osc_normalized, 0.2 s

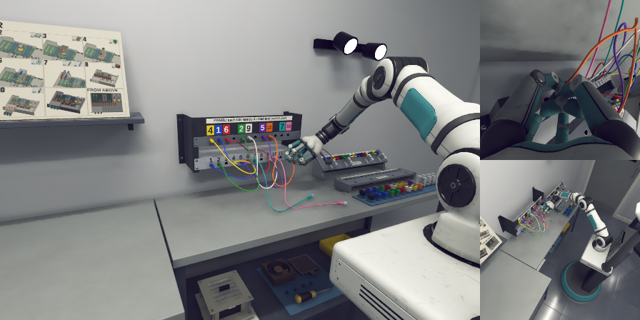R 752 -125 1007, 30 68 -67, 21 64 74, 11, tips 0 0 135, -14 5 115, 10 14 140, -6 23 144, 21 8 90. Base. Camera -106 509 1308, 88 -40 -27, -41 -91 2

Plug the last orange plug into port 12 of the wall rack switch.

[0.015, -0.011, -0.044, -0.069, -0.164, 0.094, 0.91, 0.000, 0.000, 0.000, 0.000, 0.000, 0.000, 0.000, 0.000, 0.000, 0.000, 0.000, 0.000, 0.000, 0.000, 0.000, 0.000, 0.000, 0.000]
